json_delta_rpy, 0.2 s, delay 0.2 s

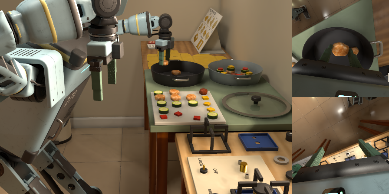R 339 -366 311, 0 0 -100, 0 100 0, 110. L 338 663 85, 0 0 -100, 41 91 -1, 49. Base. Camera 606 -1213 629, -18 91 -36, 98 19 0

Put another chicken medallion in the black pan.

{"left": {"position": {"x": -0.5, "y": -0.8, "z": -26.0}, "grip": 0.43}}
